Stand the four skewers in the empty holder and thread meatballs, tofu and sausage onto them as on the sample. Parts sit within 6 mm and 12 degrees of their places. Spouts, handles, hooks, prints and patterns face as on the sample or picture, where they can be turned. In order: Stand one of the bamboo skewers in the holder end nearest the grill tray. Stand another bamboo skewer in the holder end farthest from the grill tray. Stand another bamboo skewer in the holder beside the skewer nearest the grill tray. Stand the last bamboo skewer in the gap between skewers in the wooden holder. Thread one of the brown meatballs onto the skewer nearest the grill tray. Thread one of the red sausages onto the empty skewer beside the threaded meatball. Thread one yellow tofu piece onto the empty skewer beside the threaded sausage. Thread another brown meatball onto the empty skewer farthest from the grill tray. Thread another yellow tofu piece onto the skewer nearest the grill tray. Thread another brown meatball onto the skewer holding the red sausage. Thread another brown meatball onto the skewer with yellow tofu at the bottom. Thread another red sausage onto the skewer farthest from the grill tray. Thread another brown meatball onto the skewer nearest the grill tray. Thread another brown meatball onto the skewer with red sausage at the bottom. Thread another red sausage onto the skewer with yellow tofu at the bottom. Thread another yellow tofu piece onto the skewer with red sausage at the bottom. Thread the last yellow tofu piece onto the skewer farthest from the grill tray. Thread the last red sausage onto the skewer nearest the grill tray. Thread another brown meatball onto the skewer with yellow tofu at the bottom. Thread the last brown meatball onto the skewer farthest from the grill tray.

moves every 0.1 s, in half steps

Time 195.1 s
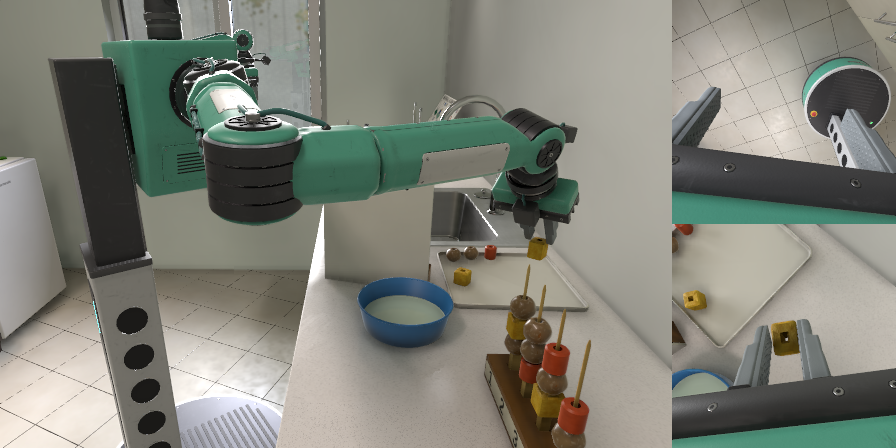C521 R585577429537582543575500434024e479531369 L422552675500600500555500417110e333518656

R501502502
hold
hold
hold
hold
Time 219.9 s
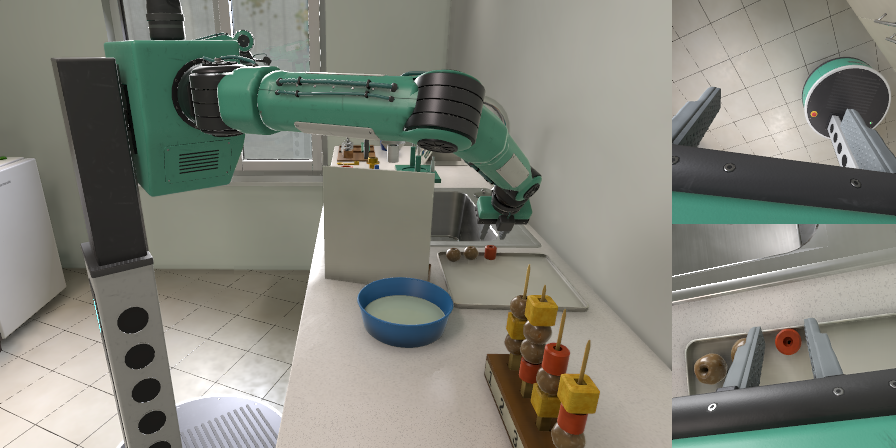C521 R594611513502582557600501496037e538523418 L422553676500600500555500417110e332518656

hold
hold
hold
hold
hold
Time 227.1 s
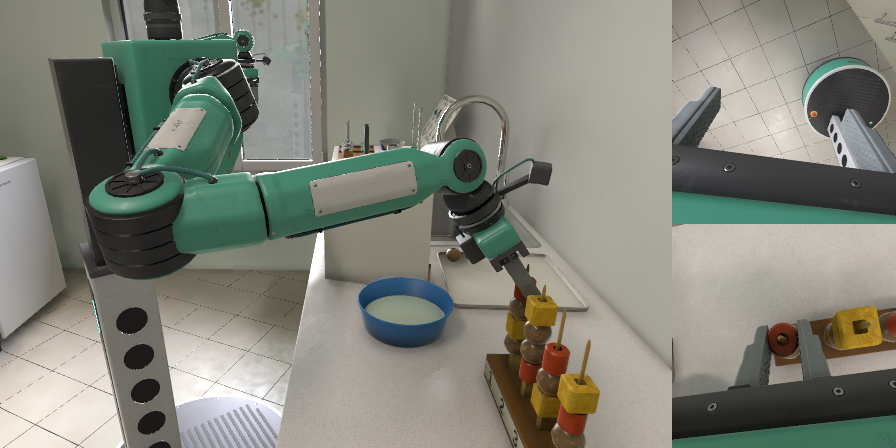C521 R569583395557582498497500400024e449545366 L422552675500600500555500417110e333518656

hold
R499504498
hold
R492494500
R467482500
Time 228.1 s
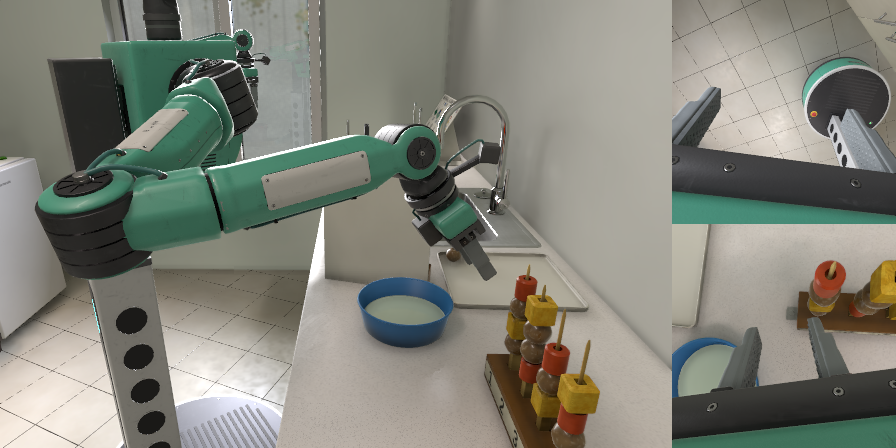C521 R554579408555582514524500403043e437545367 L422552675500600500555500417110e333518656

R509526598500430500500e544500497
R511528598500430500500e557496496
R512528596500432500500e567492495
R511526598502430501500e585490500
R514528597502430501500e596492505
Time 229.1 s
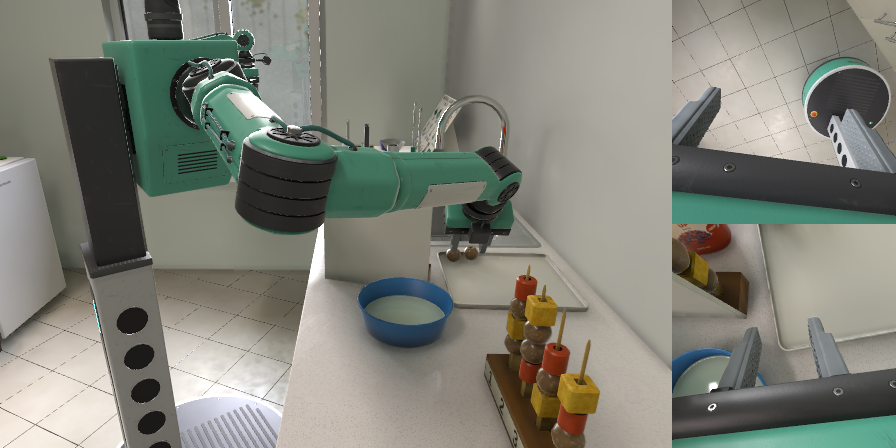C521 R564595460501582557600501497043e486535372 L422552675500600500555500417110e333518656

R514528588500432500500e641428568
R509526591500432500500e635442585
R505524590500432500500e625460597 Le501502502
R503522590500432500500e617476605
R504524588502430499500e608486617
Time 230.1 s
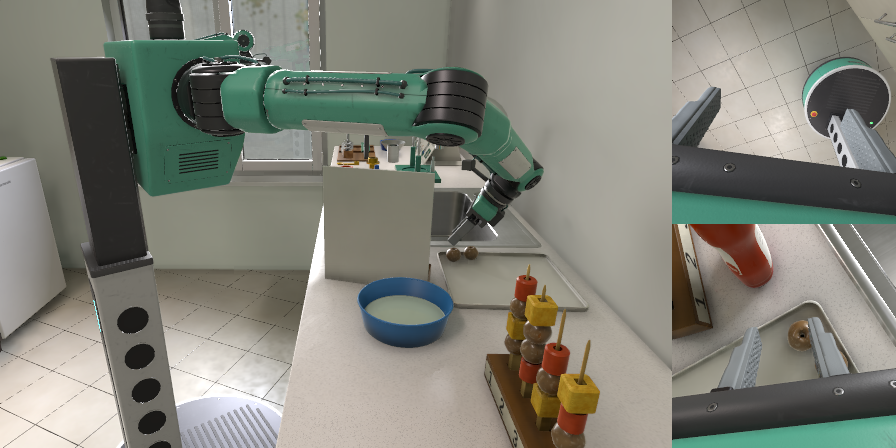C521 R568609506446581521537500593043e542523427 L422553676500600500555500417110e332518656

R501506529500474500500
hold
R499498498501500498500
Re502494507 Le507496504
hold
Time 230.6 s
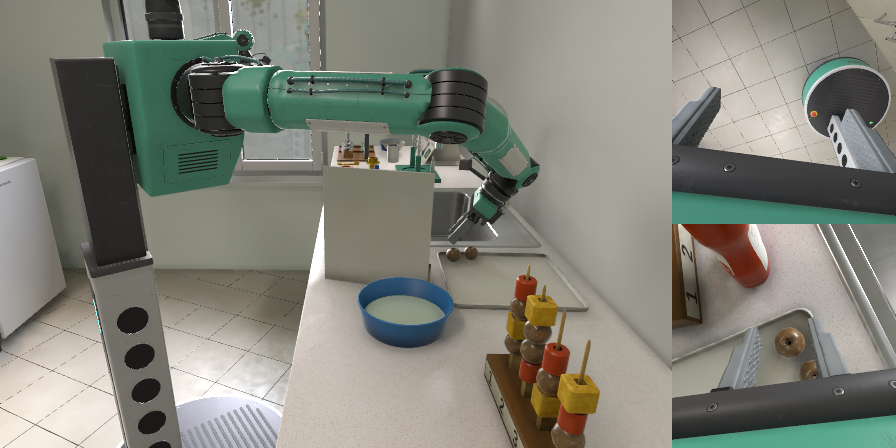C521 R568610508445582517529500596043e545523434 L422552675500600500555500417110e332518656

hold
R501526498500500500497
R499552498500500500496
R499554498
R498538499500500500497
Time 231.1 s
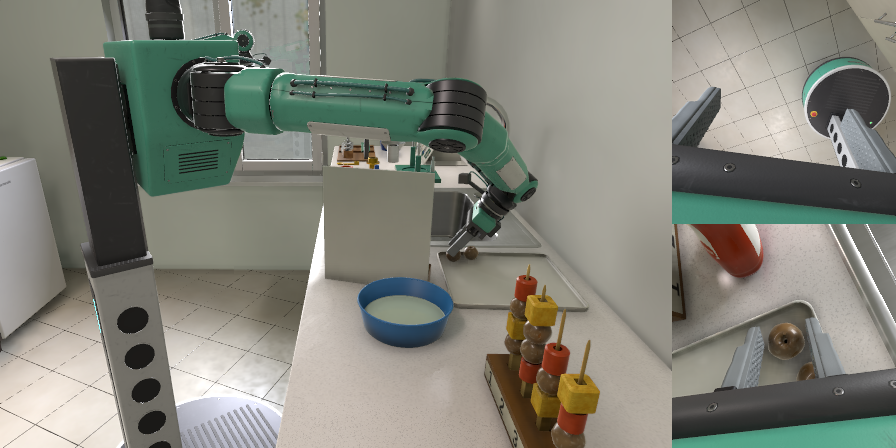C521 R569619509445582517529501596036e545527437 L422552675500600500555500417110e332518656

R499522498
R499508498500500500497
hold
R498498499501500498497
hold
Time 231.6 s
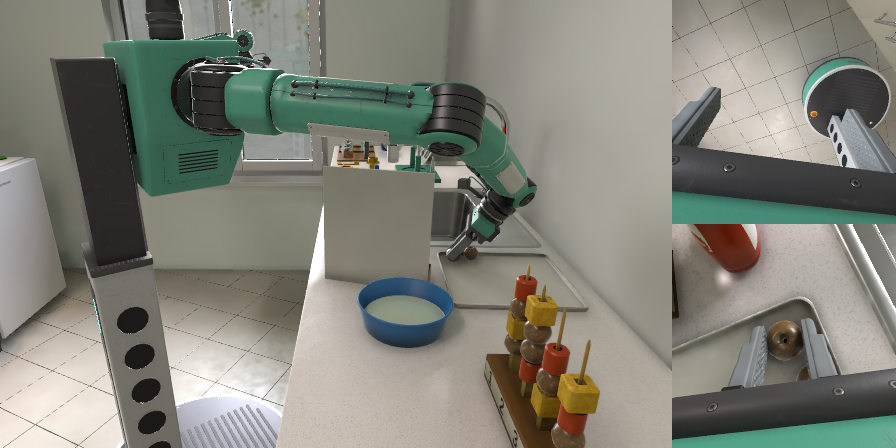C521 R568621509445582517529501596031e545529438 L422552675500600500555500417110e332518656

R499498498500500500500
hold
hold
R499498498500500500497
R499498498500500500496
hold
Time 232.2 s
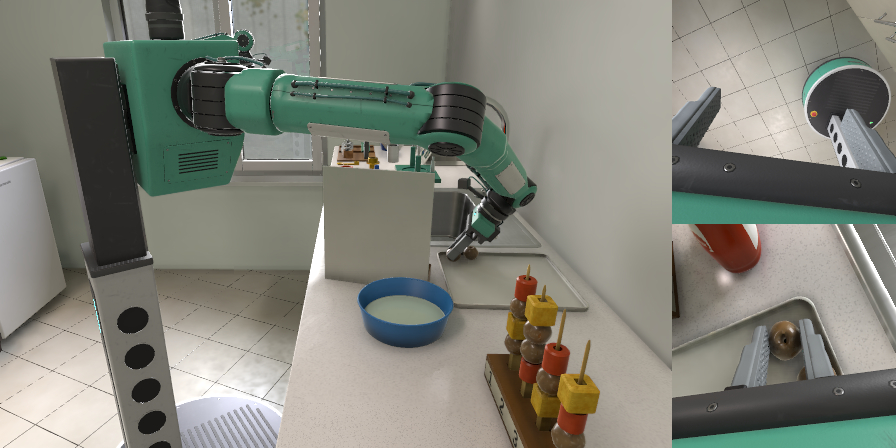C521 R568621509445582516529501596027e545529438 L422552675500600500555500417110e332518656

hold
R498464499
R497426495e498462483
R495400480500512500500e485450448
R488396458500530500500e469454413
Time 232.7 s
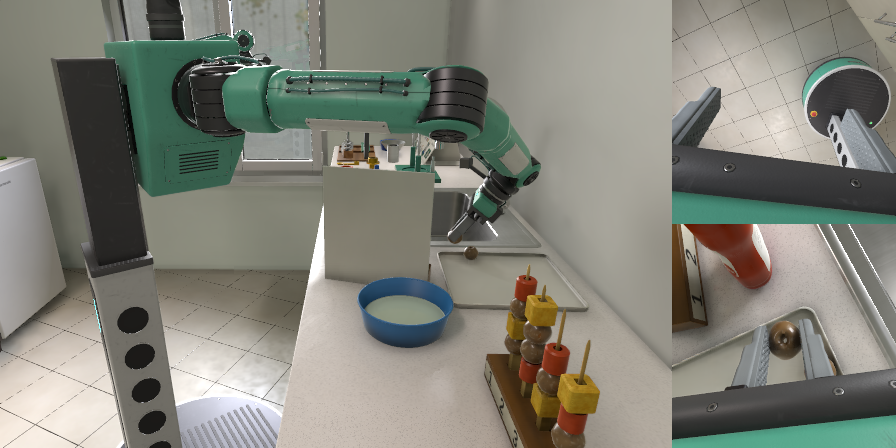C521 R568605506446582520536501593027e544522432 L422552676500600500555500417110e332518656

R485408432500550500500e447460379
R481430414502566501500
R483438407502572501500
R482440402501572502500
R483444400499572502500
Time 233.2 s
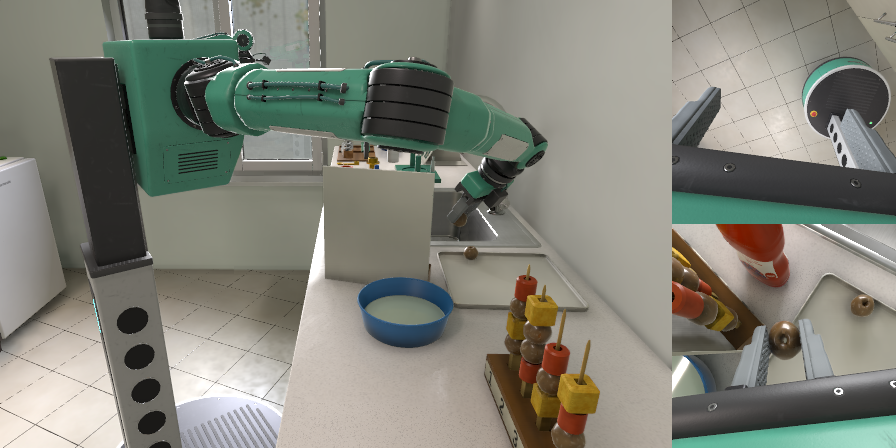C521 R564587483467582548583500556027e521519395 L422552675500600500555500417110e332518656

R484448396499572502500
R483450392500572500500
R484454386500572500500e361566424
R486458380500572500500e359568440
R486460379502570501500e368558459
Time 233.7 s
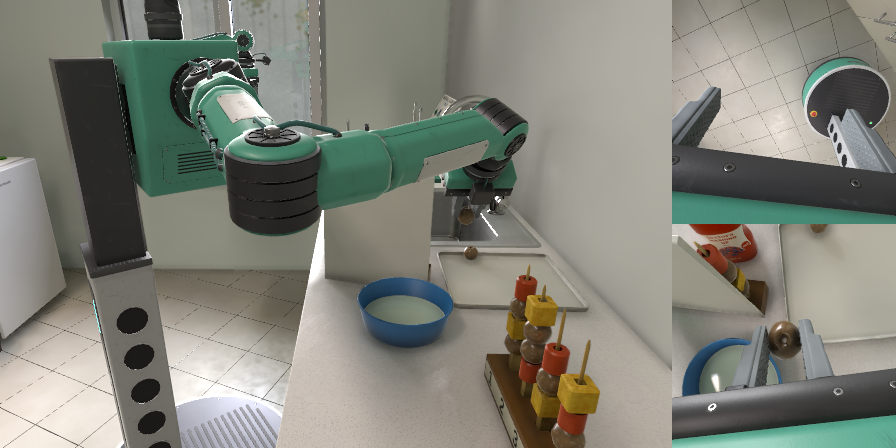C521 R560575453504582557600500492027e483535371 L422552675500600500555500417110e333518656

R485462376499570502500e377546472
R484462374499572502500e383536482
R486464374500572500500e390522487
R487464370500570500500e402518495
R489470369500570500500e414508498
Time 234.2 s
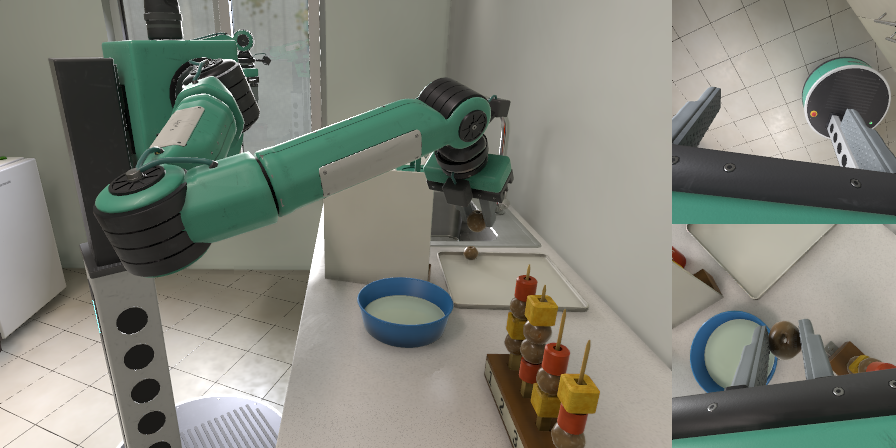C521 R556565419539582543574501433027e452544366 L422552675500600500555500417110e333518656

R494478366500568500500e427504502
R499488363500566500500e441500503
R501494362500564500500e458496503
R506504361498562501500e467498502
R509508364498560499500e481494501
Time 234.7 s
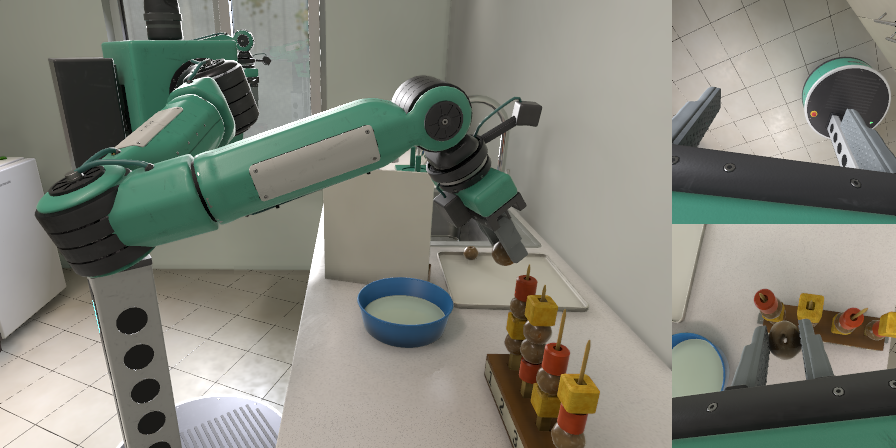C521 R557563382556582513523501403027e437544367 L422552675500600500555500417110e333518656

R508510382500552500500e490492499
R507508405500542500500e496496499
R504504445498524499500
R501500482
hold
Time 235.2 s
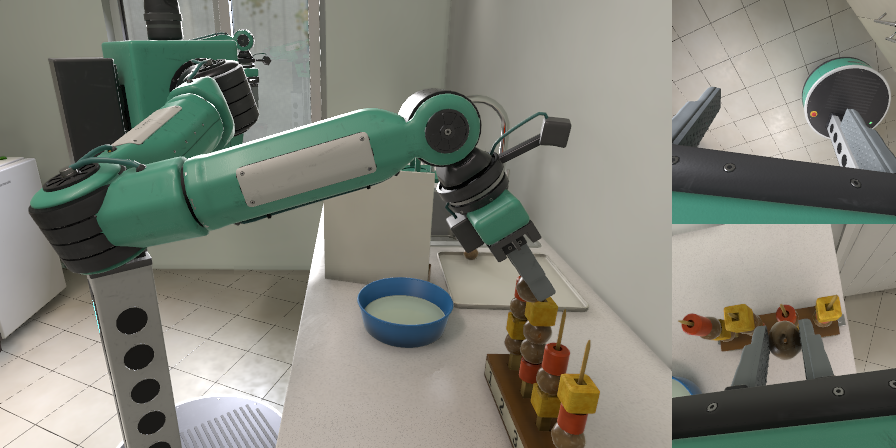C521 R558565366558582499497500400027e436543367 L422552675500600500555500417110e333518656

hold
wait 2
R499500502
hold
R500498500
hold
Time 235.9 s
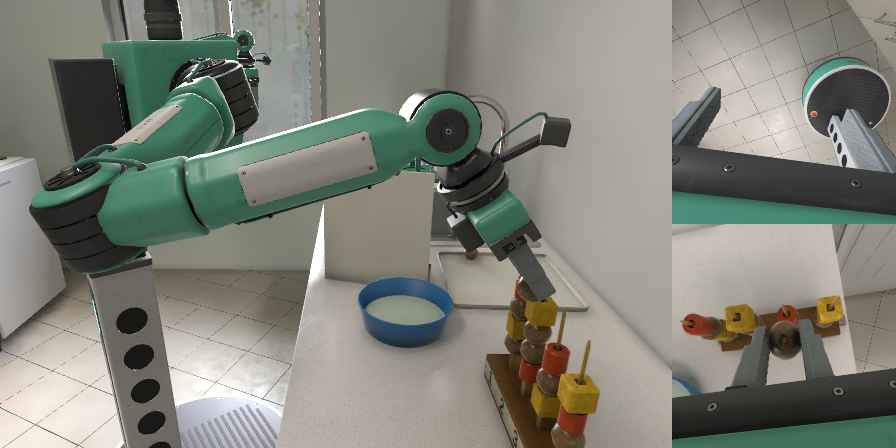C521 R558565366557582499498500400027e436543367 L422552675500600500555500417110e333518656

R498498499
R500498500
R517498498
R535500499500502500500
R544500499
R542502499500502500500
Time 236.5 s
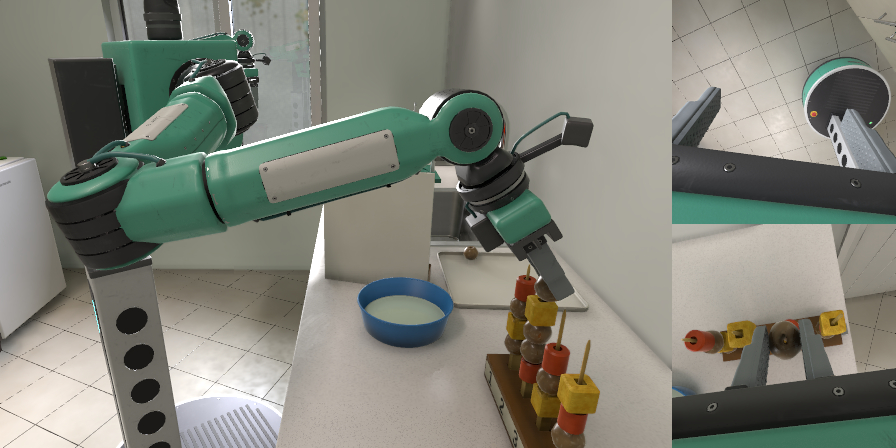C521 R564565366557582498497500400027e442541366 L422552675500600500555500417110e333518656

R525508498
R507514498e506510502
R496518499
R496520499
R498520499
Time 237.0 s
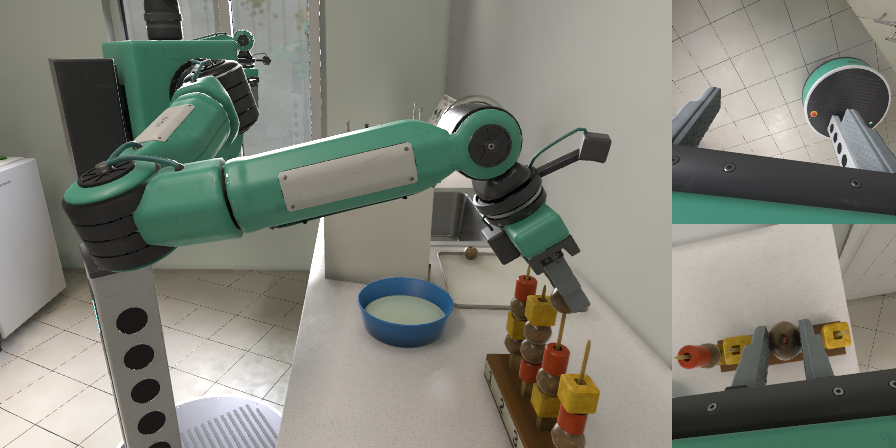C521 R568569366557582498496500400027e445542366 L422552675500600500555500417110e333518656

R498522499
hold
hold
R498500499
hold
R498500499500500500514
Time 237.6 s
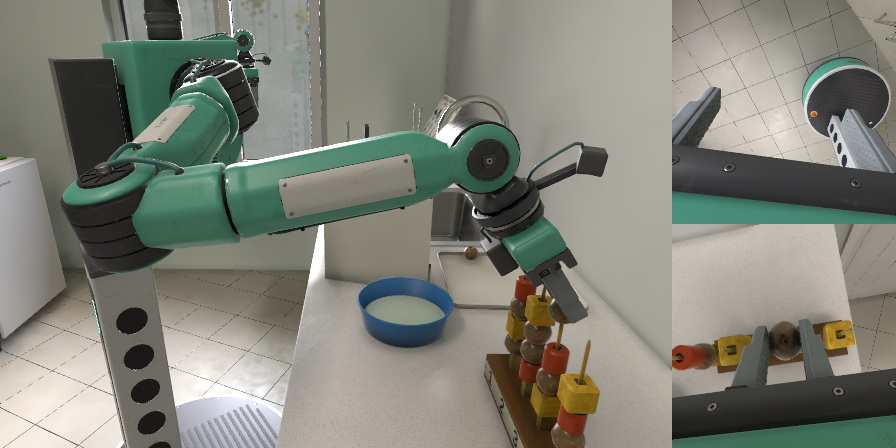C521 R568572366557582498496500400027e444543366 L422552675500600500555500417110e333518656

hold
hold
hold
R498496499
R499484498
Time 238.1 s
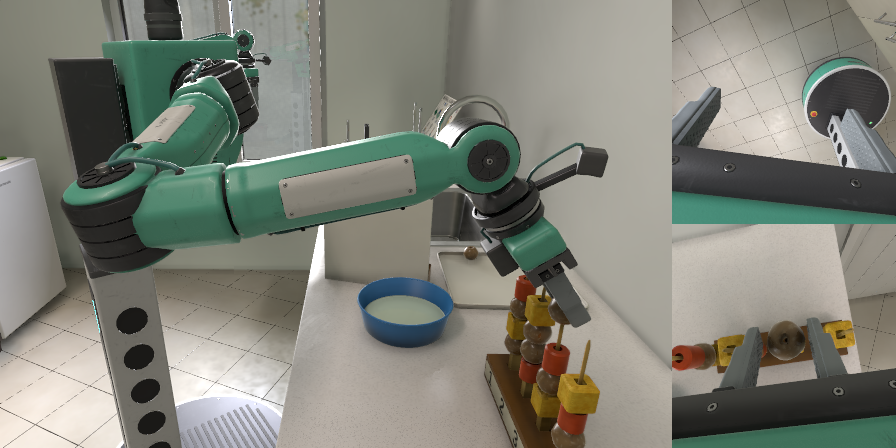C521 R568572366557582498496500400041e444543366 L422552675500600500555500417110e333518656

R499472498
R500466500
R500468500e506500500
R500478500
hold
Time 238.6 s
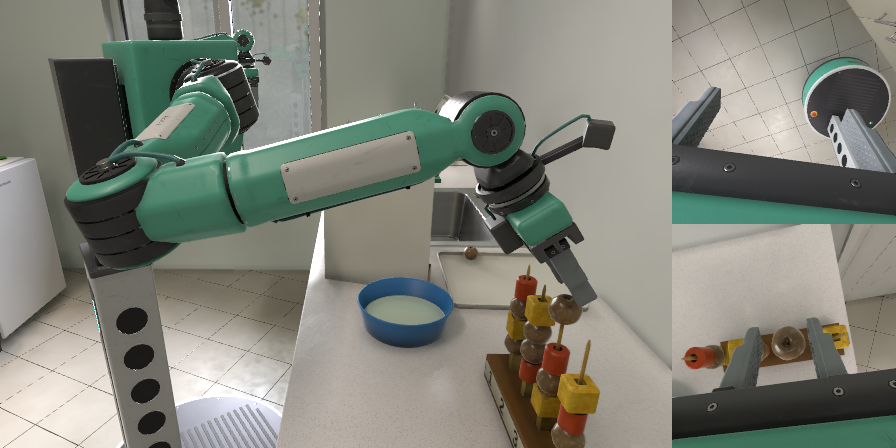C521 R568565366557582498496500400041e446542365 L422552675500600500555500417110e333518656

hold
R496498499500500500472
hold
hold
hold
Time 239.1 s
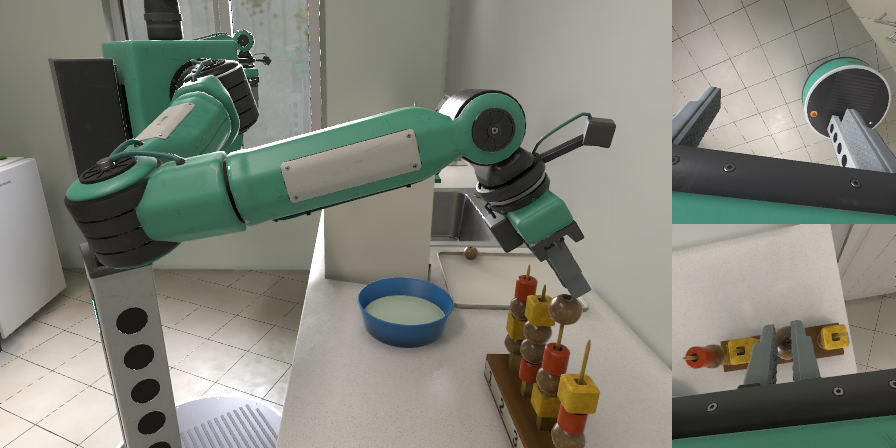C521 R568565366557582498496500400013e446541365 L422552675500600500555500417110e333518656

R498502499
R498514499
R499528498
R499536498
R499542498
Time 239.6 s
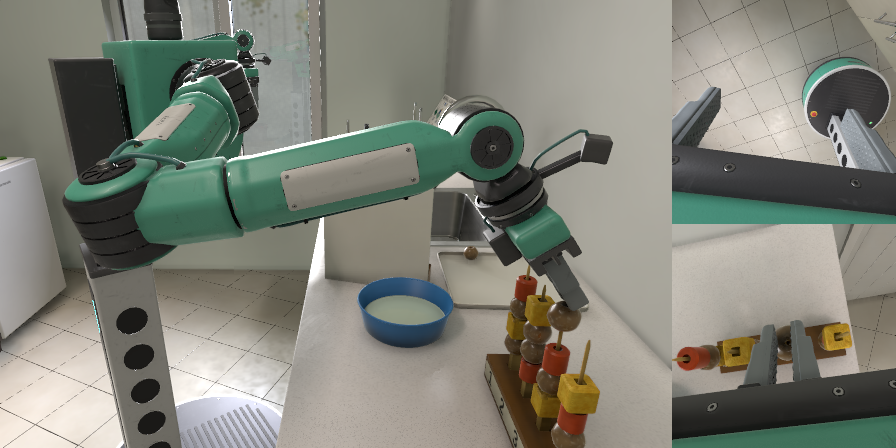C521 R568570366557582498496500400013e445542366 L422552675500600500555500417110e333518656

R496538499e495512503
R496530499e497514503
R499516498
R499506498
hold
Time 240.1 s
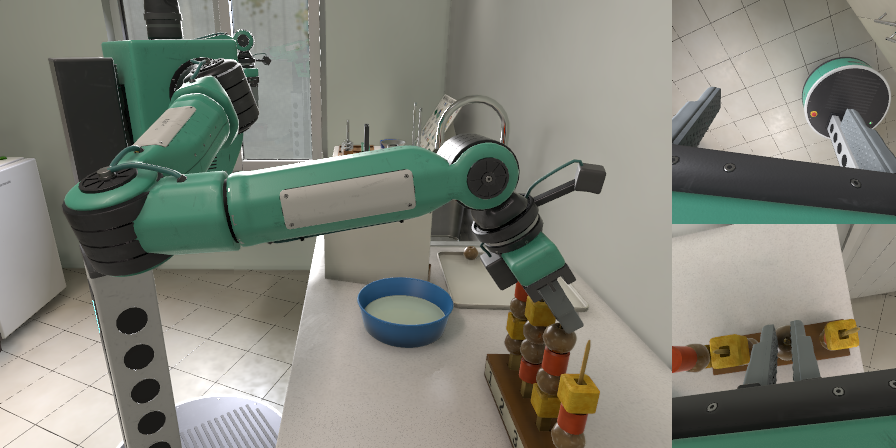C521 R568577366557582498496500400013e444544366 L422552675500600500555500417110e333518656

hold
R473476499
R450458508500496500530
R443464545500482500500e455502505
R451482584500464500500e467510506
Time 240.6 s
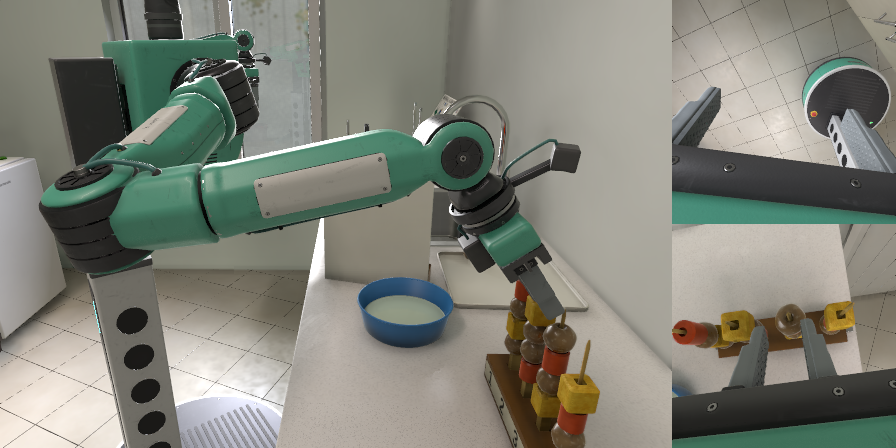C521 R560571369557582501502500400041e437544367 L422552675500600500555500417110e333518656

R466504613502450501500e480514505
R478522624502444501500e497512503
R484530630502442501500e512510501
R486530631500440500500e525512500
R493530630500440500500e542510499
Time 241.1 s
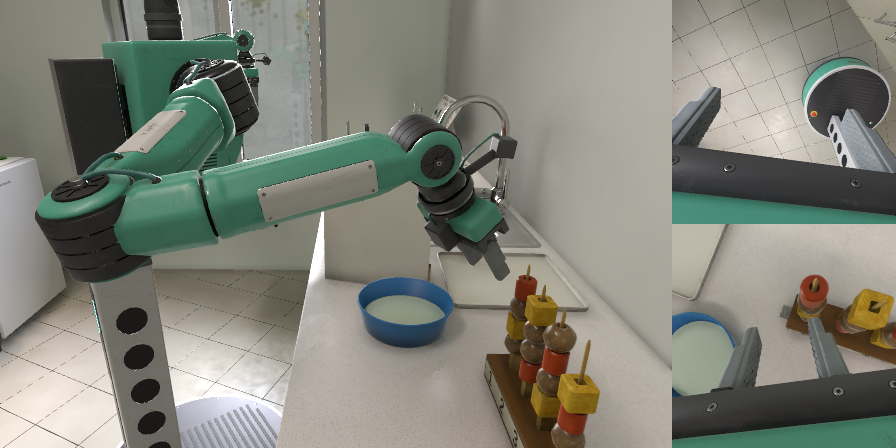C521 R554576402550582528549500413043e437547367 L422552675500600500555500417110e333518656

R502532627502442501500e559500495
R514536626502444501500e580492494
R525538618502446501500e596492498
R536538615500448500500e614488505
R541538610500452500500e625478512
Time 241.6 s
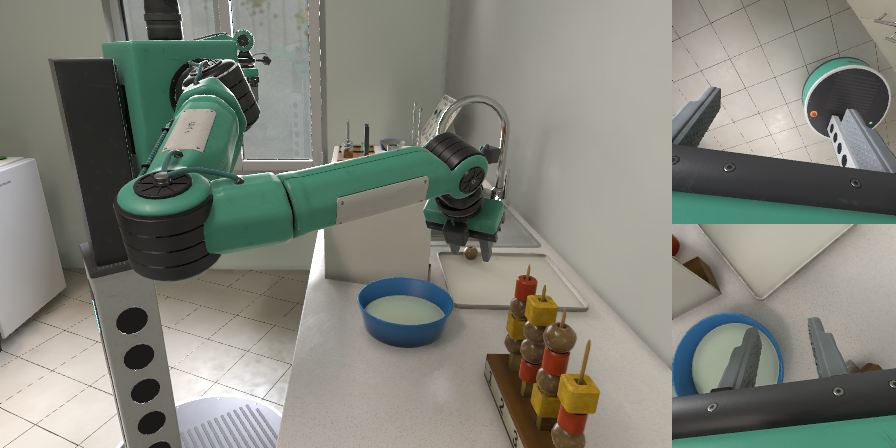C521 R559586435529582549585501448043e459545367 L422552675500600500555500417110e333518656

R544538609500454500500e628466517
R542538606500458500500e632452526
R540536608500464500500e637428538
R537536609501470498500e638416551
R533536612501474498500
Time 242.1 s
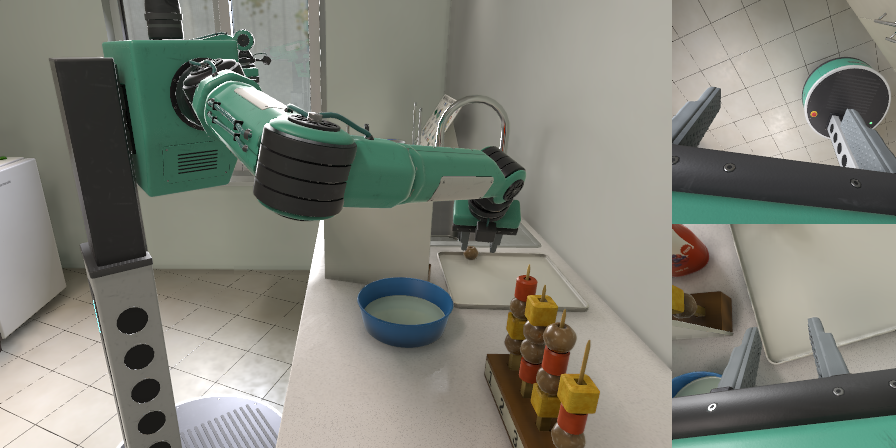C521 R571596464510582556598501482043e495530375 L422552675500600500555500417110e333518656

R528536615502478501500
R527534617502484501500
R523534616500486500500
R523532616501488498500
R522532613501488498500
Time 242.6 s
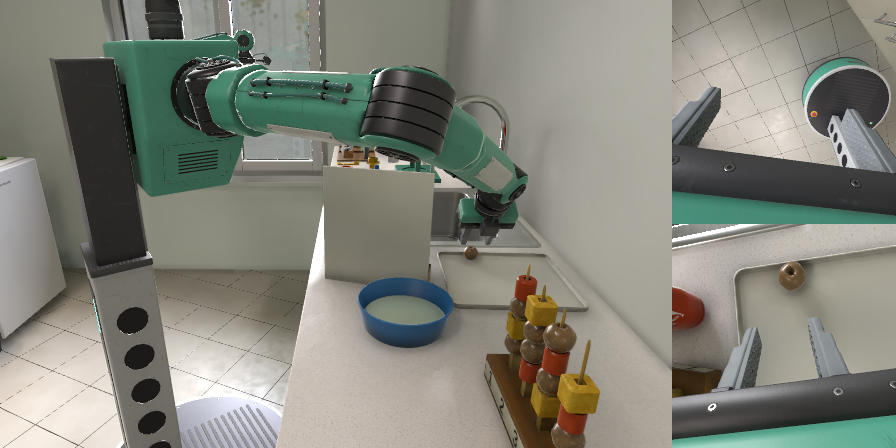C521 R578606495500582557600501498043e524521398 L422552675500600500555500417110e333518656

R517528600501490498500
R514522580500492500500
R507510543500496500500
hold
hold
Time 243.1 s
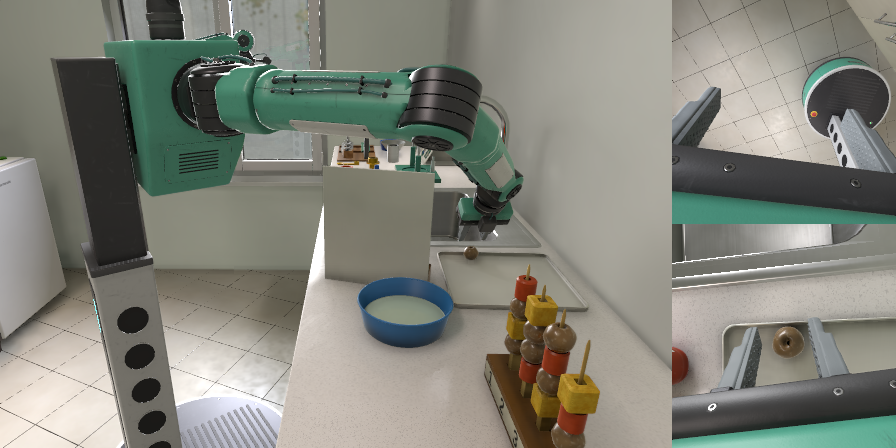C521 R581611512496582557600501505043e535522413 L422553676500600500555500417110e332518656

R499498496
R501504498500500500497
R500526500500500500496 L500500500
R498548499
R499552498500500500497
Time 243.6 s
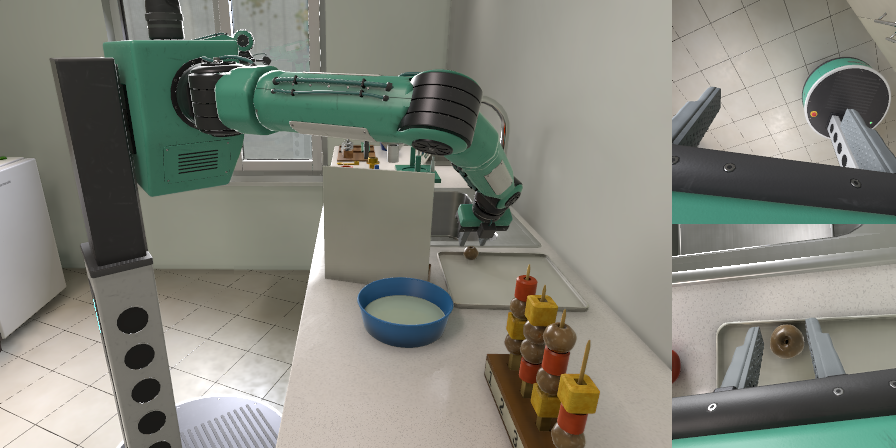C521 R581617512497582557600501505039e536524415 L422553676500600500555500417110e332518656

R498538499
R498520499500500500497
R497508497
R499502498501500498497
hold
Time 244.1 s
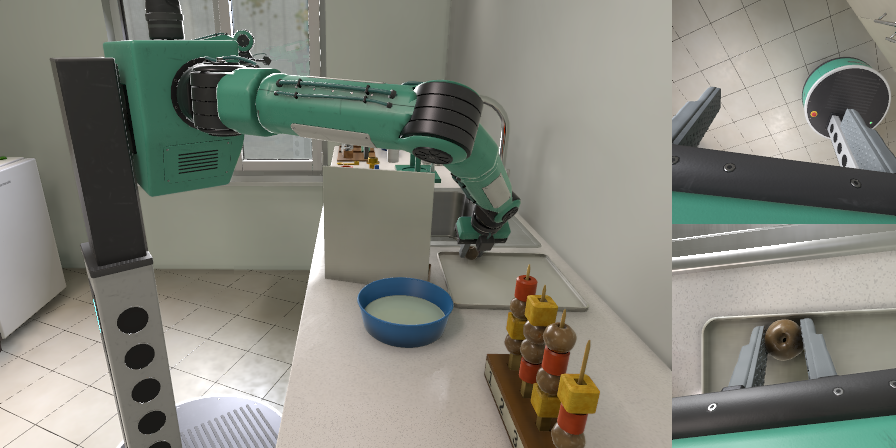C521 R581623512497582557600501505030e537527416 L422552675500600500555500417110e332518656

R499498498500500500497
hold
hold
R498498499
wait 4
R499498498
hold
hold
hold
